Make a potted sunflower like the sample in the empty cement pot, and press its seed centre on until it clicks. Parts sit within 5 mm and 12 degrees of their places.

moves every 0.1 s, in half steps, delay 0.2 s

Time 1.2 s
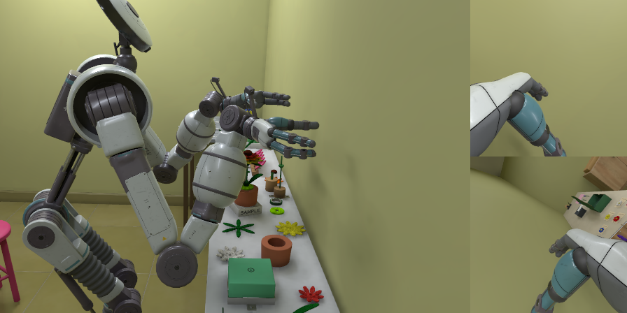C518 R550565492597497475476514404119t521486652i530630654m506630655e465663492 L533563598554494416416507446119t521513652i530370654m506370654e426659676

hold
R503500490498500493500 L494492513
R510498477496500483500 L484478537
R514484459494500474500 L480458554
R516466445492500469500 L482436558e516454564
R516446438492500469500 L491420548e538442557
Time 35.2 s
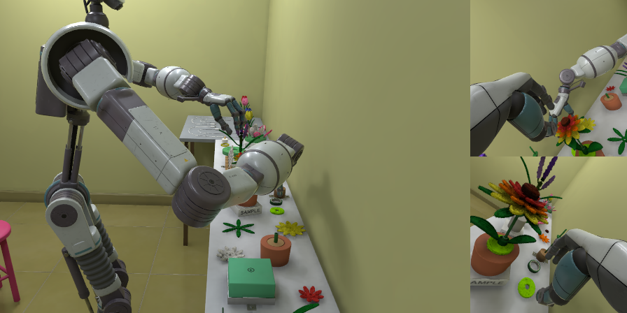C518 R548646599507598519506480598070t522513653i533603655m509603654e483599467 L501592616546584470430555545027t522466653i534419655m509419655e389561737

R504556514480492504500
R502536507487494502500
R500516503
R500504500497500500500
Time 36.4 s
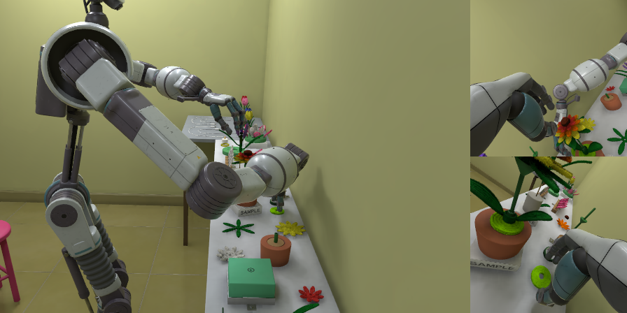C518 R548663603500600501498499600070t522513653i533603655m509603654e490602483 L501592616546584470430555545027t522466653i534419655m509419655e389561737

R497510500
R498512499
R500510500
R500510500
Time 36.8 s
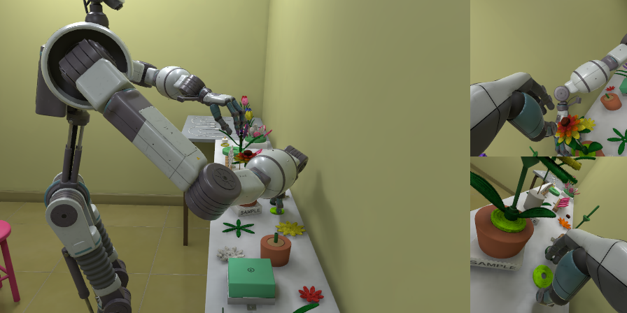C518 R547665603500600501498499600070t522513653i533603655m509603654e489603483 L501592616546584470430555545027t522466653i534419655m509419655e389561737

R500510500e501496498
R500510500
R502508501
R499512502
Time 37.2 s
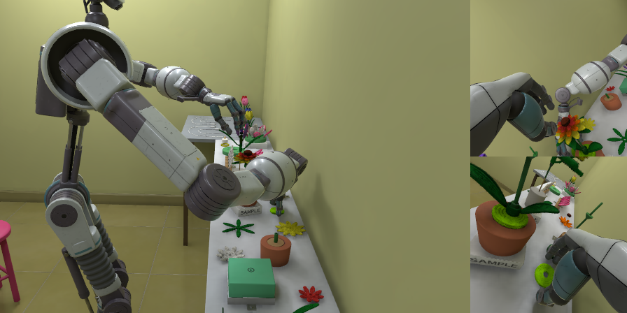C518 R548668603500600501498499600070t522513653i533603655m509603654e489603484 L501592616546584470430555545027t522466653i534419655m509419655e389561737

R500512500
R501510498
R500500500
Rt499500500
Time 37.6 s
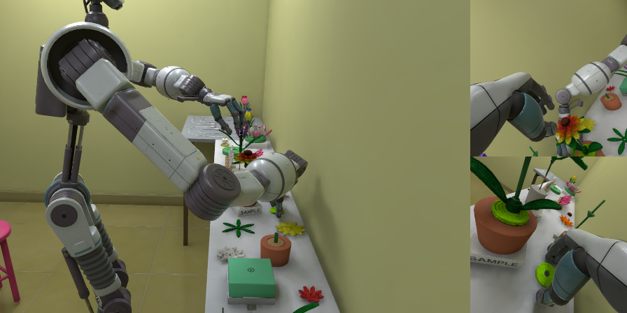C518 R548669603500600501498499600070t522513653i533603655m509603654e489603484 L501592616546584470430555545027t522466653i534419655m509419655e389561737

hold
R501500498
hold
hold
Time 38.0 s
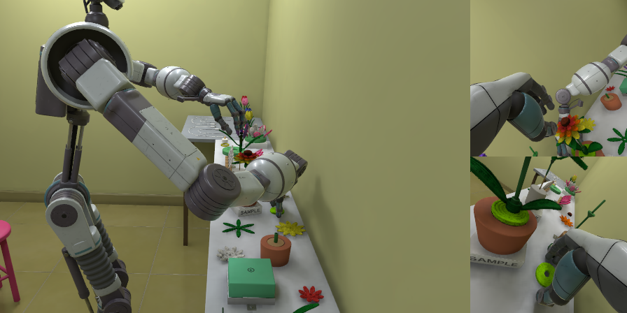C518 R548669603500600501498499600070t522513653i533603655m509603654e489603484 L501592616546584470430555545027t522466653i534419655m509419655e389561737

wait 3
Rt500502500i500498500m500498500
Rt500505500i500495500m500495500
hold
R500500500i500495500m500495500
Rt500504500i500495500m500495500
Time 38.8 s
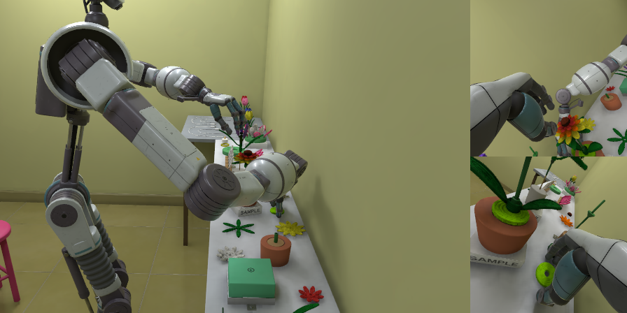C518 R548669603500600501498499600068t521513653i533602655m509602654e489603484 L501592616546584470430555545027t522466653i534419655m509419655e389561737

Rt500504500i500495500m500495500
Rt500504500i500495500m500495500
Rt500504500i500495500m500495500
Rt500504500i500495500m500495500
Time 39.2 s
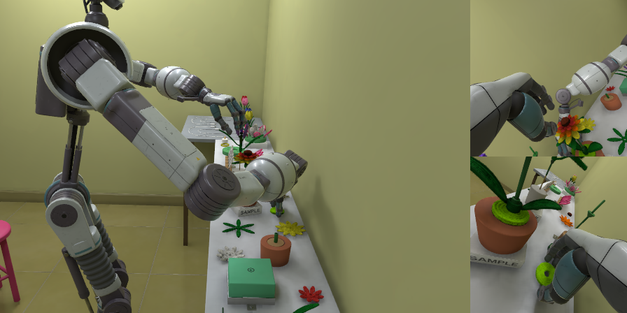C518 R548669603500600501498499600055t521519653i533595655m509594654e489603484 L501592616546584470430555545027t522466653i534419655m509419655e389561737

Rt500499500i500499500m500499500
Rt500503500
hold
Rt500505500i500498500m500498500
Rt500504499
Rm500498499
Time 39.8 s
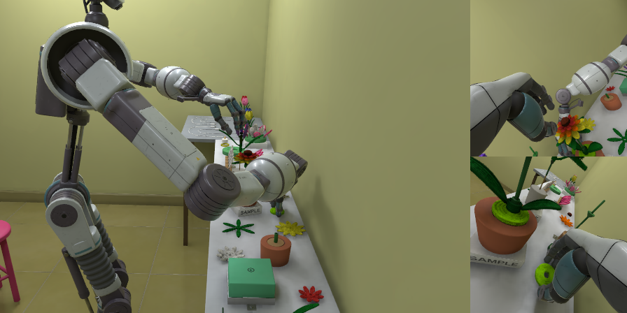C518 R548669603500600501498499600051t521520654i534592655m509591655e489603484 L501592616546584470430555545027t522466653i534419655m509419655e389561737

R500506500
R500510500
R500510500
hold
R500506500
R500502500
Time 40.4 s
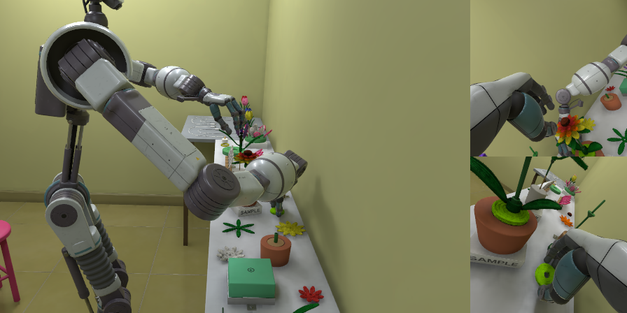C518 R548669603500600501498499600050t521520653i534591655m509591654e489603484 L501592616546584470430555545027t522466653i534419655m509419655e389561737

R501500498
hold
hold
L500500500
R500500500
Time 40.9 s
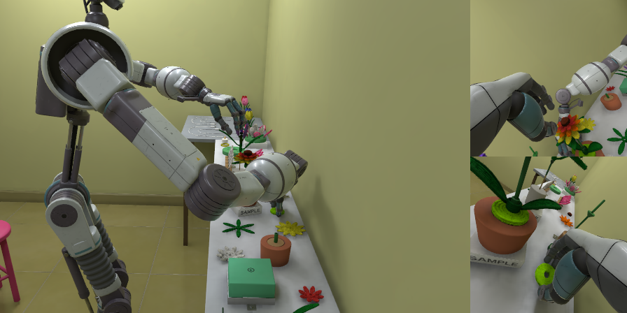C518 R548669603500600501498499600050t521520653i534591655m509591654e489603484 L501592616546584470430555545027t522466653i534419655m509419655e389561737

R500494500
R498484499
R499470489
R498462475
R496460446
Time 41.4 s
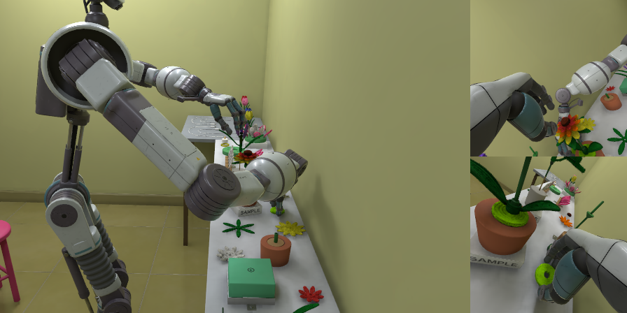C518 R548668603500600501498499600050t521520653i534591655m509591654e489603483 L501592616546584470430555545027t522466653i534419655m509419655e389561737

R491462418
R492464401
R492466398
R491470400
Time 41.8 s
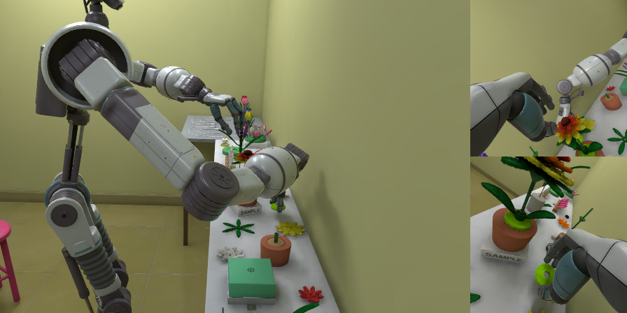C518 R547659592500600501498499600050t521520653i534591655m509591654e487598473 L501592616546584470430555545027t522466653i534419655m509419655e389561737

R491470400e470456419
R491470400e468450420
R492470398500500500500
R491470400
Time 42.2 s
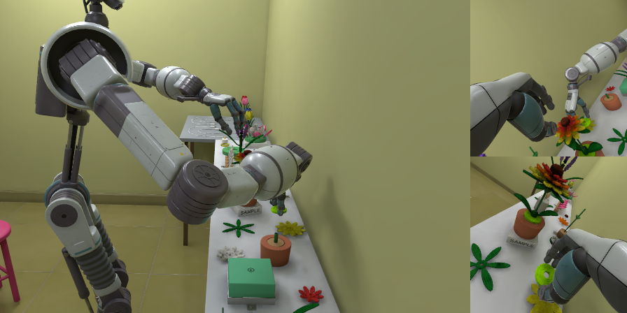C518 R545652571500600501498499600050t521520653i534591655m509591654e481591455 L501592616546584470430555545027t522466653i534419655m509419655e389561737

R491468400
R490468402
R491470403
R489474409
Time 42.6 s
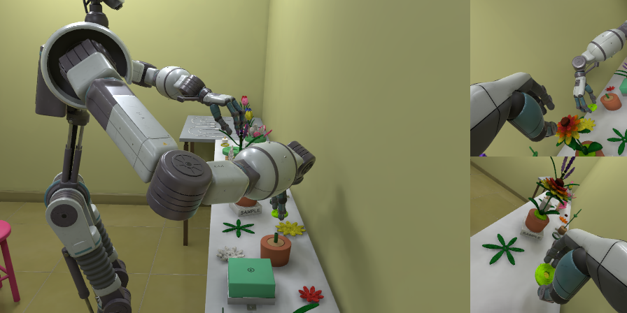C518 R543646549501600501498499600050t521520653i534591655m509591654e472580439 L501592616546584470430555545027t522466653i534419655m509419655e389561737

R492478417
R492486435
R494492455
R498496477
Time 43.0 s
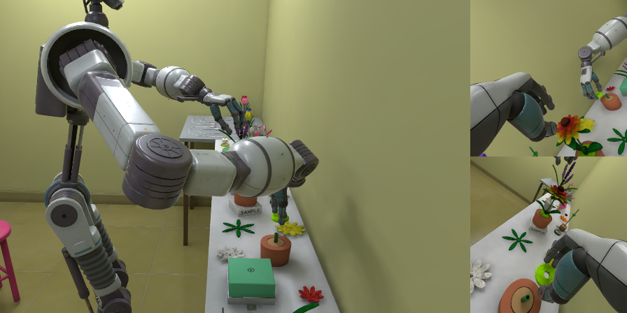C518 R540640530501600501498499600050t521520653i534591655m509591654e464568427 L501592616546584470430555545027t522466653i534419655m509419655e389561737

hold
hold
R500500500
R498502496
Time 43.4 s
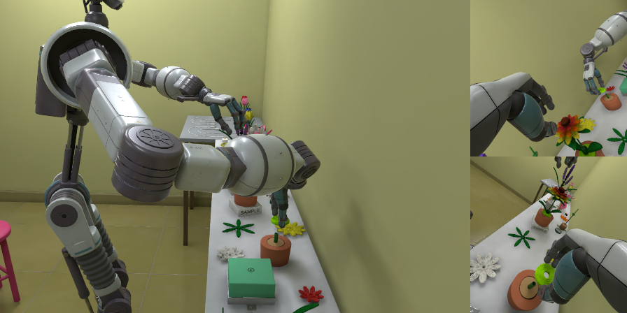C518 R540638524501600501498499600050t521520653i534591655m509591654e461564424 L501592616546584470430555545027t522466653i534419655m509419655e389561737

R490514487
R484528479
R486532480
R493526486
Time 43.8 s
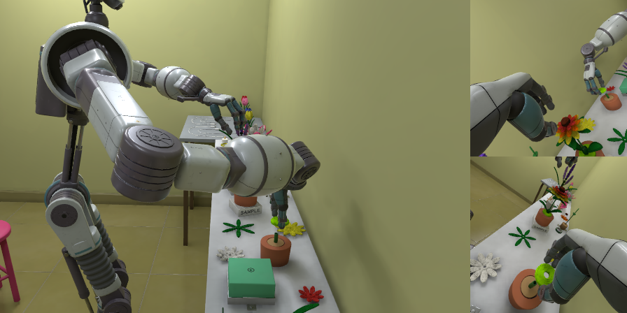C518 R539640522501600501498499600050t521520653i534591655m509591654e460563424 L501592616546584470430555545027t522466653i534419655m509419655e389561737

R498516496
R500506500
R500500500
hold
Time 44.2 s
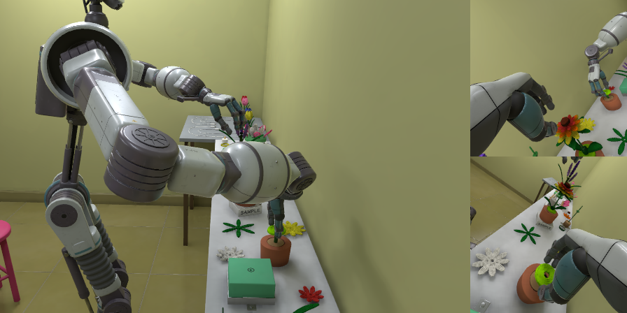C518 R537645520500600501498499600050t521520653i534591655m509591654e459563423 L501592616546584470430555545027t522466653i534419655m509419655e389561737

hold
hold
R500502500
R500506500
R500510500
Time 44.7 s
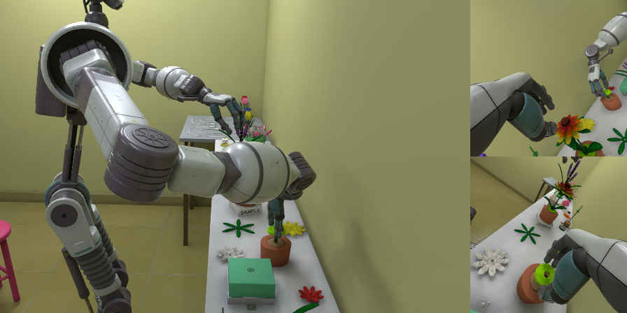C518 R537645519500600501498499600050t521520653i534591655m509591654e459563423 L501592616546584470430555545027t522466653i534419655m509419655e389561737

R500510500t501504500m500499500
R500510500
R500512500
R500512500e503502503
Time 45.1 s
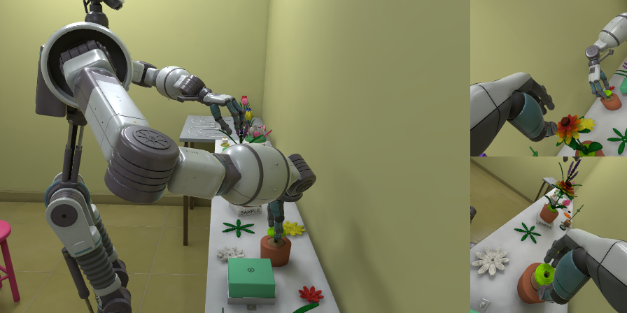C518 R537647519500600501498499600050t521520653i534591655m509591654e459564423 L501592616546584470430555545027t522466653i534419655m509419655e389561737

R502510501e504498501
R502510501
R499512502
R500510500
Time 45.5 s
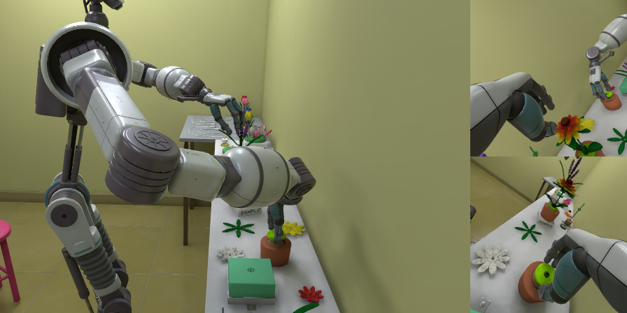C518 R537649519500600501498499600050t522520653i534591655m509591654e459564423 L501592616546584470430555545027t522466653i534419655m509419655e389561737

R500510500
R500512500
R500510500
R500508500
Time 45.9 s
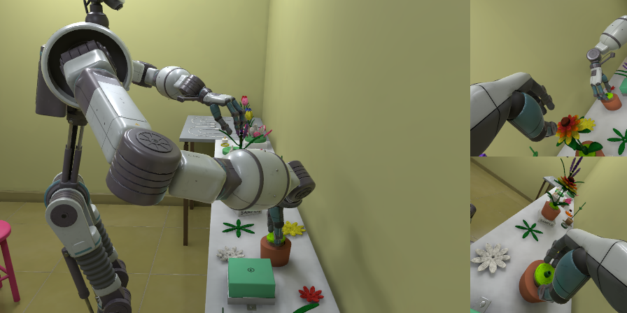C518 R537651520500600501498499600050t522520653i534591655m509591654e459565424 L501592616546584470430555545027t522466653i534419655m509419655e389562737

hold
hold
hold
Rt500502500i500499500m500499500
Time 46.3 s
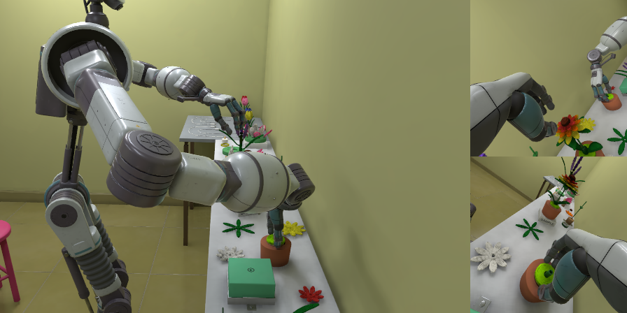C518 R537653520500600501498499600050t522520653i534591655m509591654e459566424 L501592616546584470430555545027t522466653i534419655m509419655e389562737

Rt500501500i500499500m500499500
Rt500499500i500501500m500501500
hold
Rt500499500i500502500m500502500
Rt500498500i500502500m500502500
Rt500495500i500505500m500505500
Rt500495500i500507500m500507500
Rt500497500
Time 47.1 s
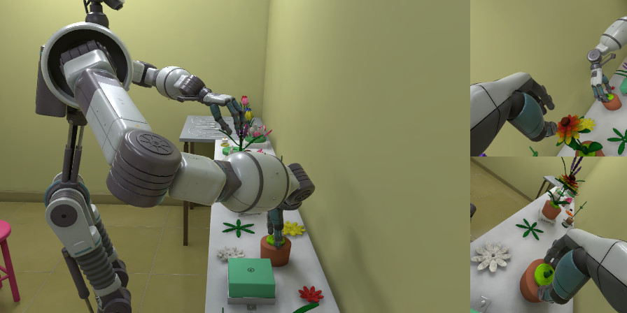C518 R537653520500600501498499600055t521518653i534594655m509593655e459566424 L501592616546584470430555545027t522466653i534419655m509419655e389562737

Rt500501500
Rt500501500
hold
hold
R500498500
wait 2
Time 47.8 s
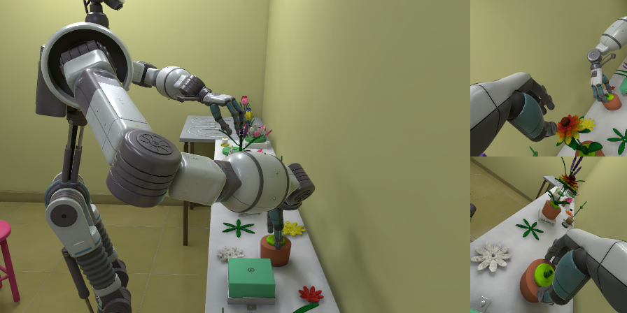C518 R537653520500600501498499600064t521516653i534600655m509600655e459566424 L501592616546584470430555545027t522466653i534419655m509419655e389562737

hold
Lt500501500i500498501m500500499
Lt499511502i498486503m499509493
Lt499528503i495471503m498523472
Lt500537501i491461499m499525454
Lt501535497i490467495m499515456
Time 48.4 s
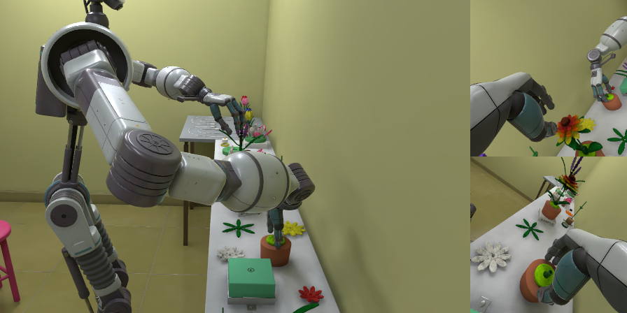C518 R537653520500600501498499600064t521516653i534600655m509600655e459566424 L501592616546584470430555545030t521468654i534415656m509421653e389562737

Lt501523495i492480495m501504467
Lm501501487
Lm501501493
Lm501500497
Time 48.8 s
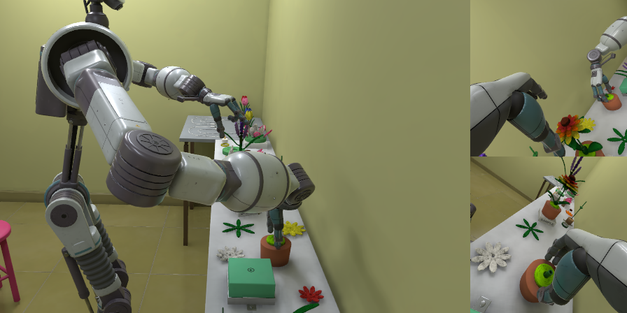C518 R537653520500600501498499600064t521516653i534600655m509600655e459566424 L501592616546584470430555545079t522509653i523374654m507445601e389562737

R500486500 L489508509503502497500t500492501i500503501
R500460500 L471524528507502495500t500488502i500506502
R498434509501502498500 L454534545509504492500t500487501i500509502
R493422523505504494500 L445540555512506489500t500489500i500511501
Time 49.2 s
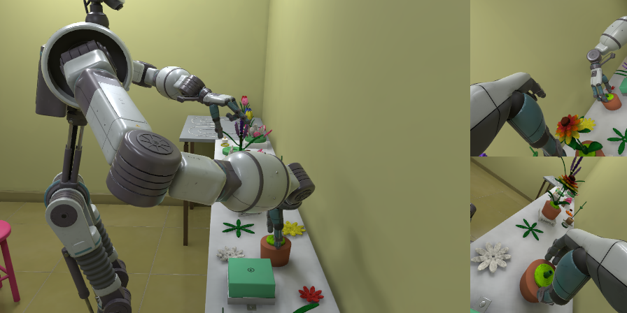C518 R537652520500600501498499600064t521516653i534600655m509600655e459566424 L501593617546584471430555546084t522512652i522371653m509446594e388561737

R490420539508506491500 L442540556513506490500t499489500i499511500
R489422556511508491500 L440538554514504493500t499489500i499510500
R491424566515510492500 L443536554512504495500t500489500i500510500
R490426570516512493500 L443536554512504495500t500489500i500510500
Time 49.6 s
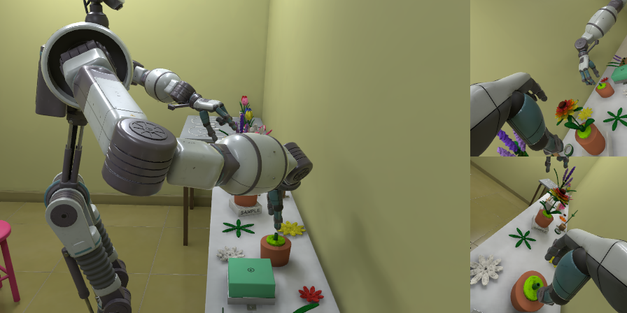C518 R536637524505600504501496600064t521516653i534600655m509600655e458559421 L490600627551582476436556553061t522496653i522385655m509445593e370558740

R490424570516514493500 L443534554514504496500t500490500i500510500
R489424572518514492500 L442532556514504499500t500490500i500510500
R488424569518514492500 L445530558514504502500t500492500i500510500
R488424569518514494500 L450532562515504505500t500492500i500510500
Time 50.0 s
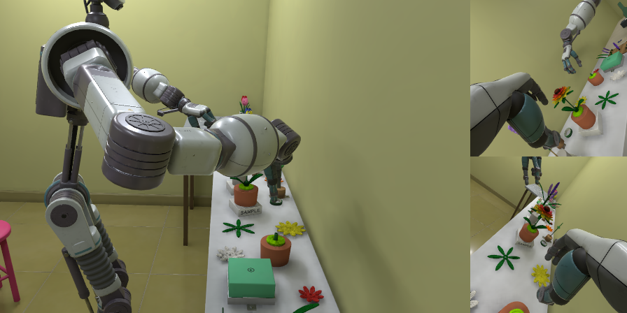C518 R535622537510599512508487599064t521516653i534600655m509600655e458556420 L480607638554582482439554559044t521485653i521395655m509445593e351551740

R489432562517512496500e510498506 L462532560515504507500t500491500i501511500
R491446550515512497500 L478528550512502508500t500492500i501506500
R492454543513510498500 L488524542511502509500t500497500i501507500
R492458540513510498500 L493526539509502511500t500501500i500502500
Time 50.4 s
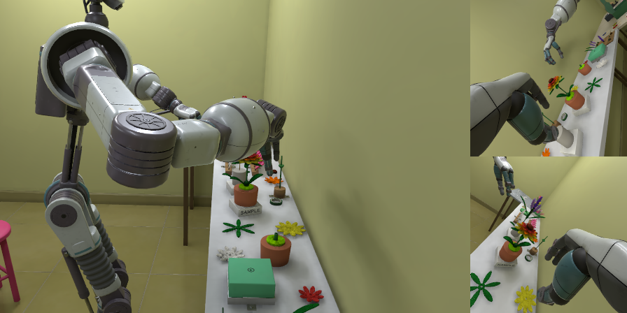C518 R533604554518596524518473595064t521516653i534600655m509600655e460556421 L468614653553584490441545567025t521473653i522409655m509445593e339540739

R492454538513510498500 L504522538508502512500t501498499i501506499m500500498
R489454535513510500500 L514524539505502515500t500499500i500502500m499500500
R487456536513510500500 L521522537507502516500t500498500i500503500
R486450544514514499500 L533526539507502519500t500496499i500505499m500500498
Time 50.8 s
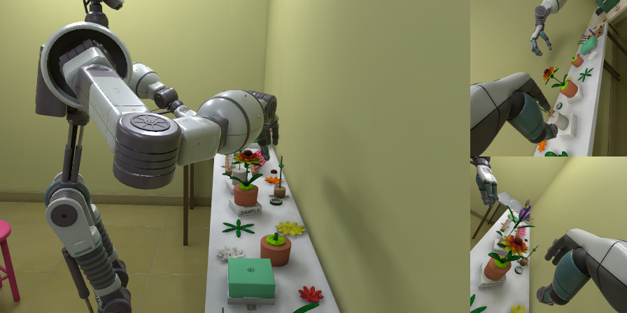C518 R531594563521593531525464590064t521516653i534600655m509600655e461557422 L467620662547588495439536570019t521470653i523415655m509445593e337538739

R479436553518518500500 L550530543507502522500t500499500i500499500m501500500e563516512
R473428556520520501500 L567534542505502525500e586520513
R472430555520518501500 L580534542505502525500m500500502e602524511
R478442544517516502500 L582534533502502525500e603526506
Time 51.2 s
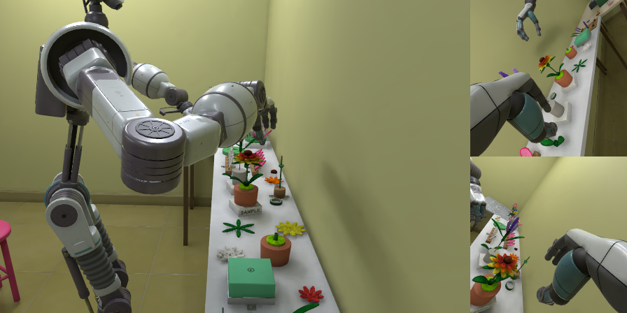C518 R529584571524590537533457584064t521516653i534600655m509600655e464561425 L471625669536593498436526573014t521467653i523420654m508446592e345541741

R483458533513512500500 L580532529502502523500e601526502
R487472521508508499500 L581530525503502521500e603524496
R493490508 L580532521503502521500e604526492
L579532518502502520500e601524486
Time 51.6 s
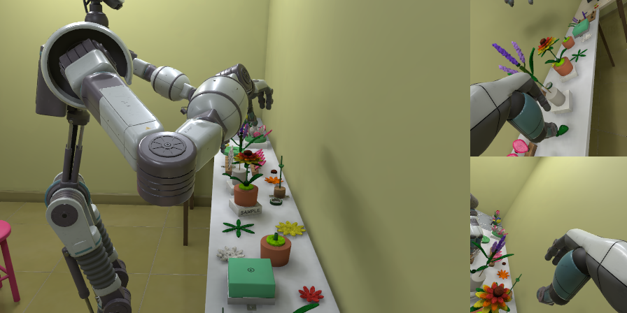C518 R523569583529585545544447572064t521516653i534600655m509600655e469570432 L489633677517599499434512575016t521468653i523416655m509446593e366546742

L572546514500500518500e594528483
L555556510501500511500e572528483
L525572505e541530485
L503574503
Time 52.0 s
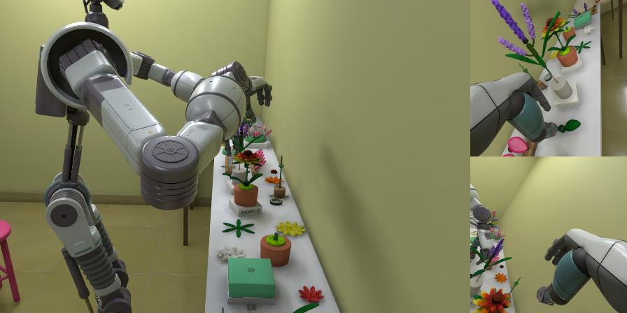C518 R522568584530584546545445570064t521516653i534600655m509600655e470571433 L505641681502600499435502576016t521468653i523416655m509446593e388552739

L496558502
L494540500
L497518500
hold
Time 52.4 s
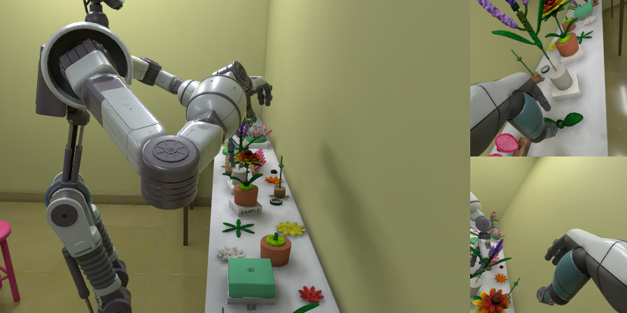C518 R522568584530584546545445571064t521516653i534600655m509600655e470571433 L508655682500600500435500576016t521468653i523416655m509446593e395558736

hold
L500500500
L500502500
L500506500
